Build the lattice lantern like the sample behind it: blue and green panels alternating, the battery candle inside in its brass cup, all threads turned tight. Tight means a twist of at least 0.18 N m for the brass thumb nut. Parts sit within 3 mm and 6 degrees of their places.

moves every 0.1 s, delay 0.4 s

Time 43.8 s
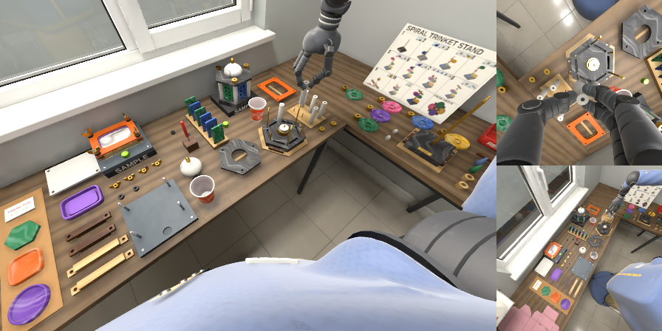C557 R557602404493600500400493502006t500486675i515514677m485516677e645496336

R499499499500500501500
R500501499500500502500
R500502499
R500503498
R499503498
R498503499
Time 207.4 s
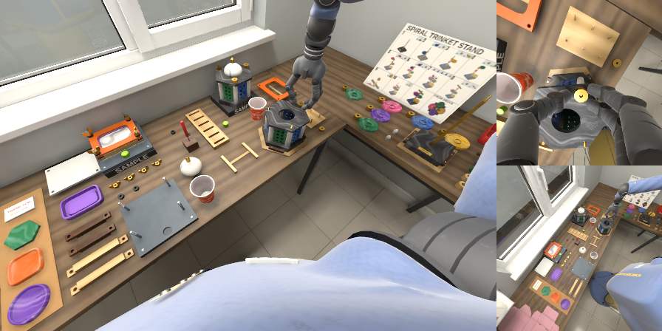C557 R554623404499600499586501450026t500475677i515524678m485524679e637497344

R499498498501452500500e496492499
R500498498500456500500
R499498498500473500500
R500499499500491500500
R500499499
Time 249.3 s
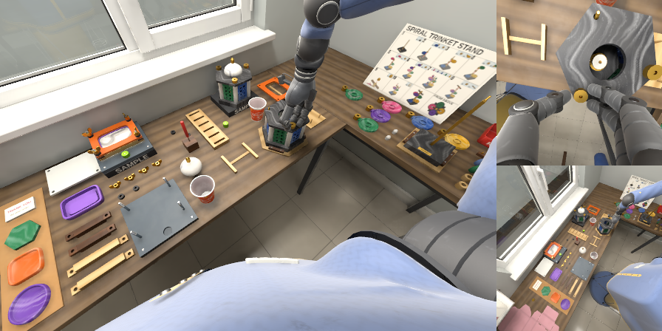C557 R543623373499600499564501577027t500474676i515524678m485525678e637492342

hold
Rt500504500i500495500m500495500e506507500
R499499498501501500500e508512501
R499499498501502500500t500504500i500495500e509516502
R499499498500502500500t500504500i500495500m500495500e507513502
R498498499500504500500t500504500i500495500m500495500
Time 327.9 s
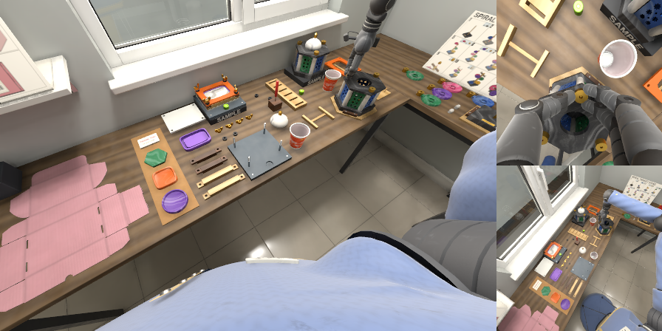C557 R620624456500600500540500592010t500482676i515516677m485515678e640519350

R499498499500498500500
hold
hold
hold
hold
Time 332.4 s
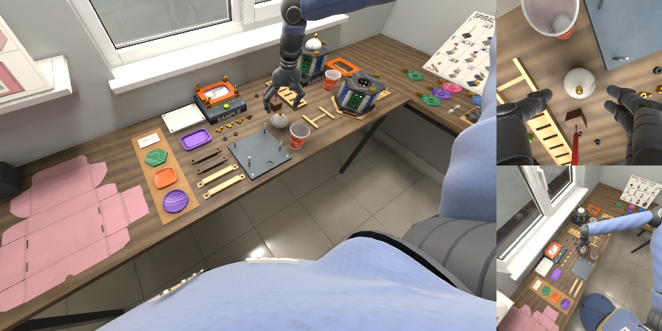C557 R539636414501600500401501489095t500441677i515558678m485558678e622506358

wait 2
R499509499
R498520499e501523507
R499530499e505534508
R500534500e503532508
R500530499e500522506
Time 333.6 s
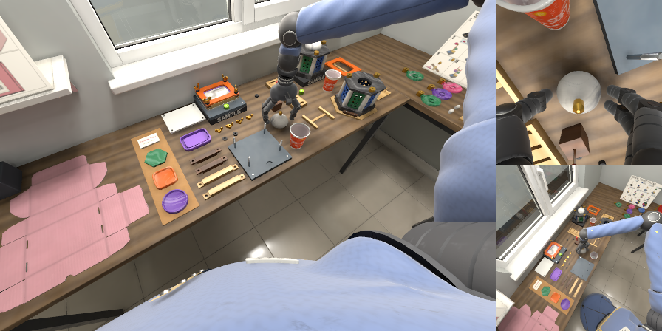C557 R538653414500600500401500490095t500441677i515558678m485558678e621519362

R499499499
hold
R499499500
hold
hold
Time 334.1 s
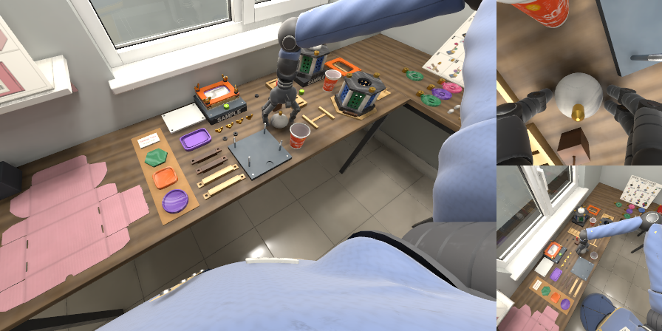C557 R538655414500600500401500490095t500441677i515558678m485558678e621521363

hold
Rt500506500i500495500m500495500
hold
Ri500495500m500495500
Rt500504500i500495500m500495500
Rt500504500i500495500m500495500
Rt500499500i500495500m500495500
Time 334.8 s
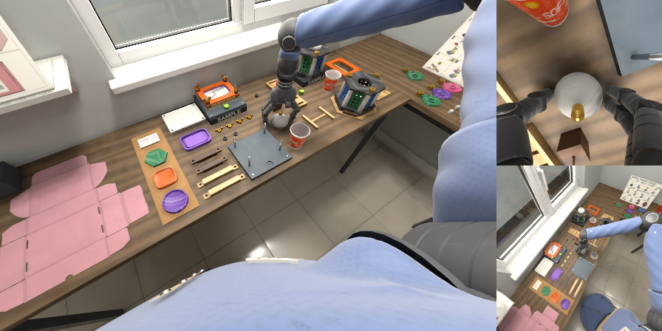C557 R538656414500600500401500490090t500443677i515556678m485556678e621521363

Ri500495500m500495500
Rt500498500i500499500m500495500
Ri500501500m500495500
Rt500501500i500499500m500499500
Rt500507500i500495500m500496500
Rt500513499i500490499m500492499
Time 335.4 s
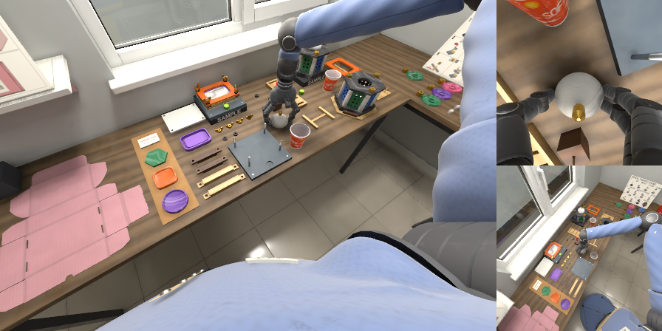C557 R538656414500600500401500490080t500446677i515549678m485548678e621521363

Rt500517498i500488498m500488498
hold
Rt500517498i500487498m500487498
hold
R500493499i500487499
R500483499
R505469501
R514457503500499500500
R526454507e520480483
R539460512e523483481
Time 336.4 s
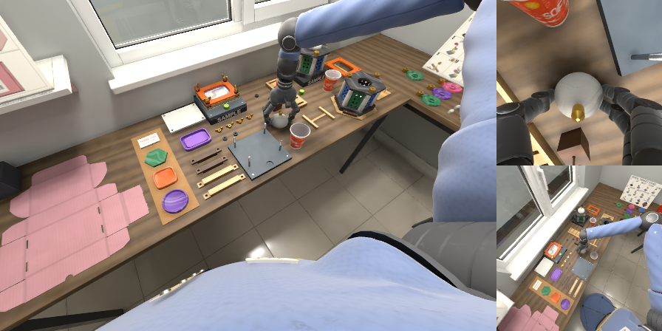C557 R539655414500600500401500490075t500448676i515547678m485546678e621521363

R548470516e524489481
R554478518e524495482
R555481519e523498483
R555483518e521499484
R555484517e518500486
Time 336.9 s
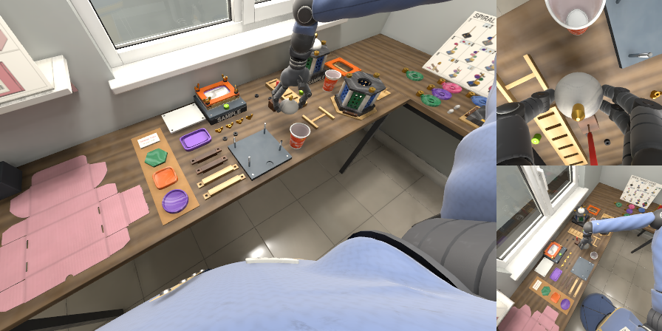C557 R550636418500600501401500489075t500448676i515547678m485546678e631511355

R555484518e515501488
R556483518500499499500e512500490
R556483518e510499491
R555483518e507499493
R555483518e504500496
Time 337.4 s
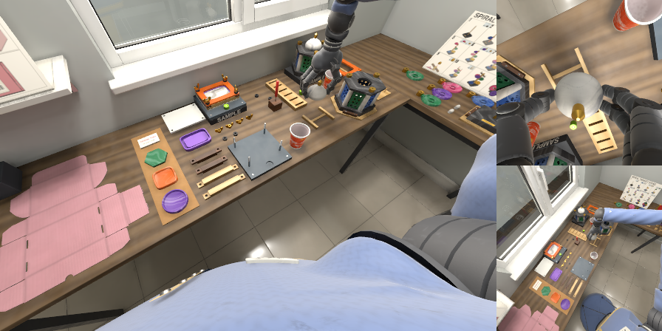C557 R580626428499600500401499489075t500448676i515547678m485546678e644509344

R555484518e501500499
R555485519501500499500e498500502
R549490516e495501505
R539495513
R527501509
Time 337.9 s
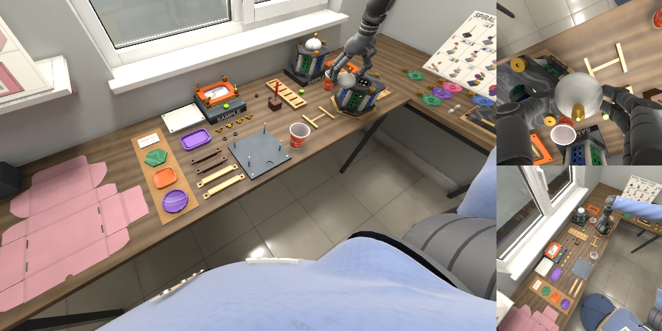C557 R611619439499600500401499488075t500448676i515547678m485546678e650508339

R515507505
R506508501
R502506499
R499503498
hold
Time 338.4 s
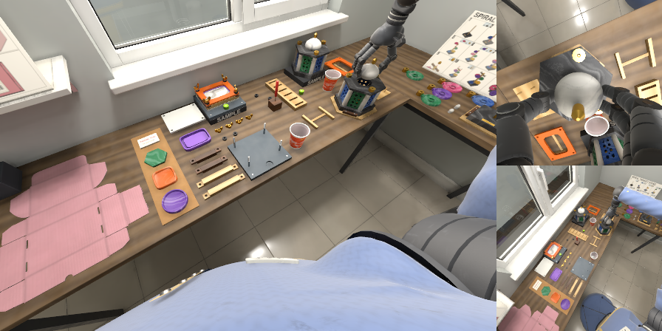C557 R635616447499600500401499488075t500448676i515547678m485546678e649509339

hold
R499497499
hold
hold
hold
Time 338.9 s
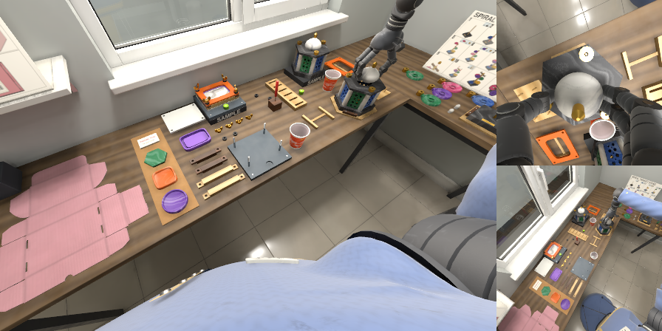C557 R637620448500600501401500488075t500448676i515547678m485546678e649511340

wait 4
R499496498
hold
hold
hold
R499499499
R499500499
R498501499
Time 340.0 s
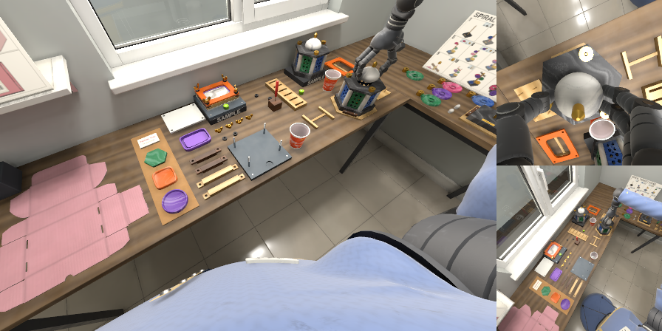C557 R637619448500600501401500488075t500448676i515547678m485546678e649511339

R498501499
R498501499
R498500499
R498501499
R499502499
R499502499
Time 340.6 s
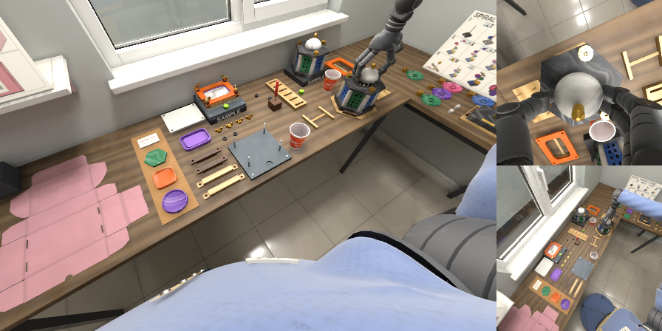C557 R637621448500600501401500488075t500448676i515547678m485546678e649511340

R499502498
R499502498
R500502499
R500501499
R499498499
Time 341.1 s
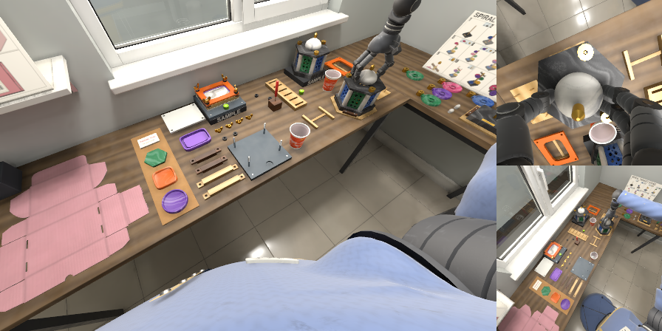C557 R636623448500600501401500488075t500448676i515547678m485546678e649512340

hold
hold
hold
hold
hold
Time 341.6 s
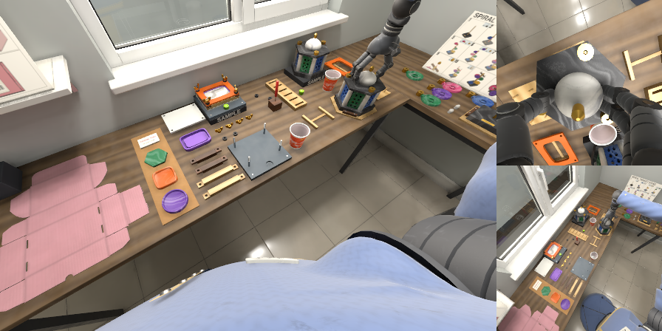C557 R636624448499600500401499488075t500448676i515547678m485546678e649513341

R500497498
R500495498
R499493498
R499491499
R499491499
R499493499
hold
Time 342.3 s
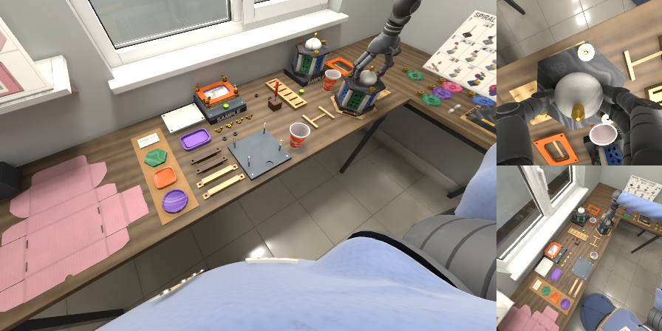C557 R636623448500600501401500488075t500448676i515547678m485546678e649513340

hold
hold
hold
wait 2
R499498499
R498500500
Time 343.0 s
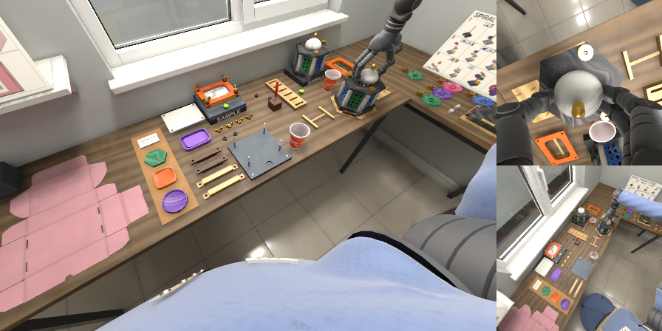C557 R636621448500600501401500488075t500448676i515547678m485544678e649512340

R498501501
R499502500
R499502499
R499502498
R499502498
R500502498
R500502498
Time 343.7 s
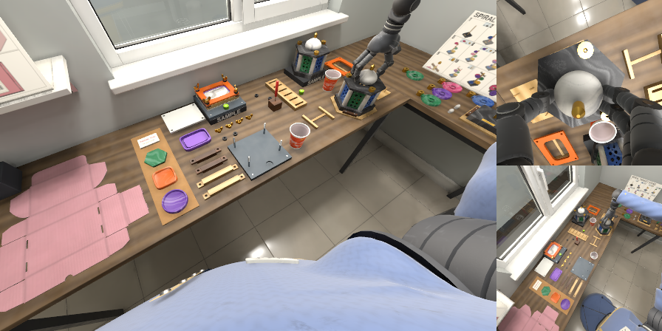C557 R636623449500600501401500488075t500448676i515547678m485544678e649513341

R499498499
hold
hold
hold
hold
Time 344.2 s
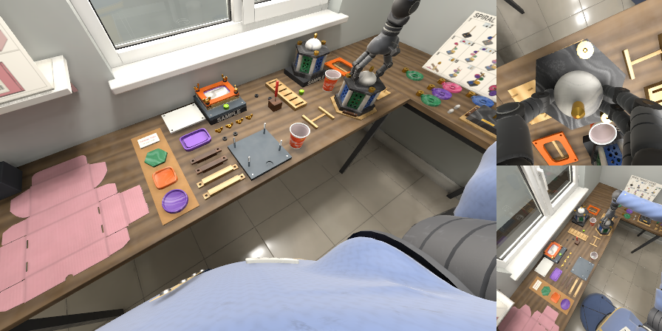C557 R636624449499600501401499488074t500448676i515547678m485544677e649514341

hold
R500498498t500512499i500490499m500492500
Rt500504500i500496500m500497500
Rt500499500i500501500m500501500
R499497498t500498500i500502500m500502500
R499490498t500497500i500504500m500503500
R498479497t500496500i500504500m500504500
R495466493t500489500i500513500m500515500
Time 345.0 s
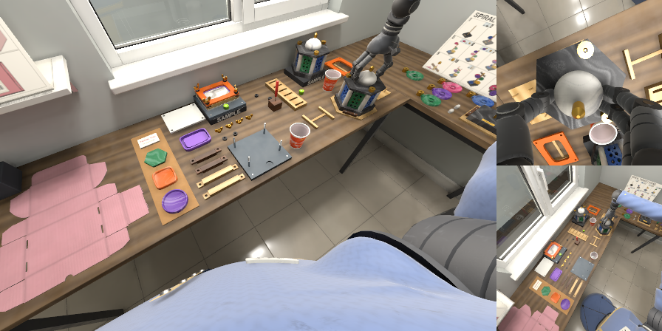C557 R636624449499600501401499488075t500448676i515547678m485545678e649513341

R493458488t500488500i500515500m500518500
R489453481t500491500e504481488
R485454474e507481485
R484459471t500499500e507483485
R485466472e505482485
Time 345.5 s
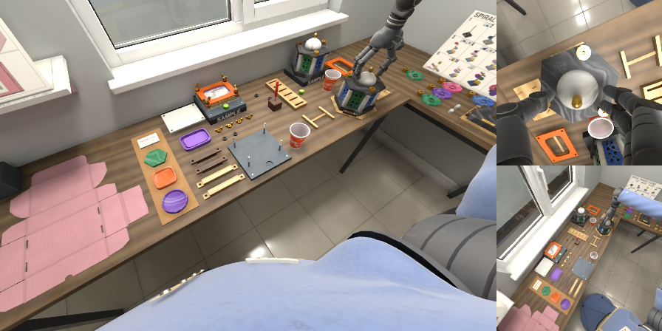C557 R636619448500600501401500488083t500444677i515551678m485548678e650510339

R487478478e502486490
R490488484e500492495
R495496492
hold
hold
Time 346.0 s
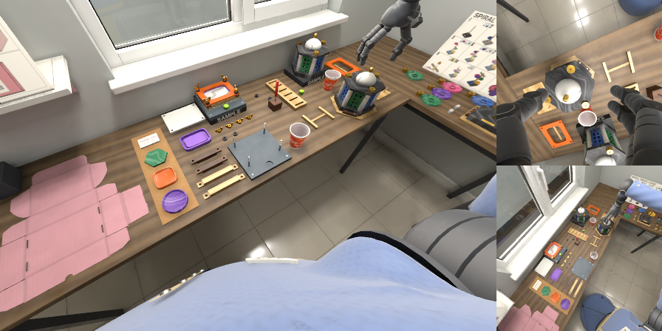C557 R630596437500600502401500488109t500433677i515565678m485565678e655499328

hold
hold
hold
hold
hold
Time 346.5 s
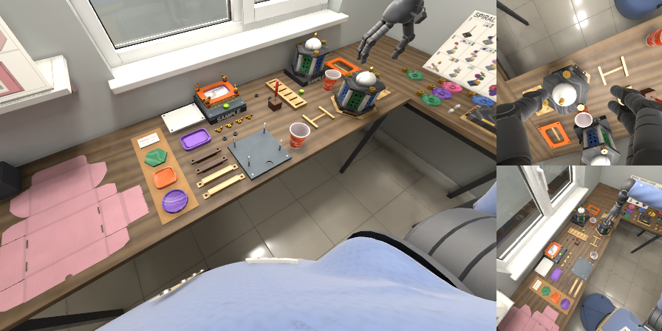C557 R626592431500600501401500488109t500433677i515565678m485565678e656497326

hold
hold
R499498498
hold
hold
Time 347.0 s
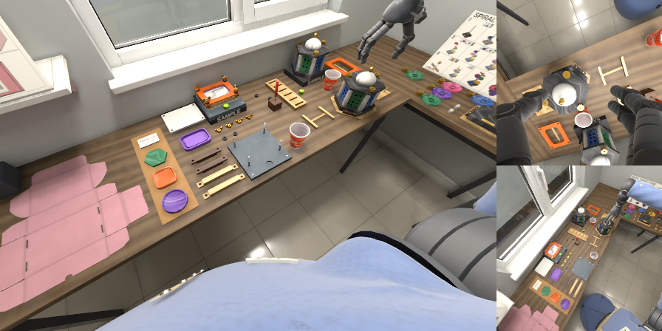C557 R626592431500600501401500488109t500433677i515565678m485565678e656496326

hold
hold
hold
hold
hold
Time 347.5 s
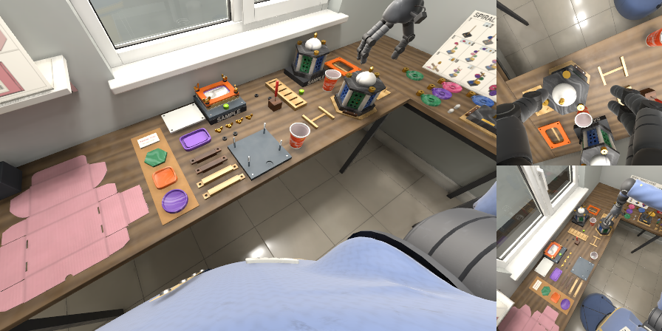C557 R626592431500600501401500488109t500433677i515565678m485565678e656496326

done
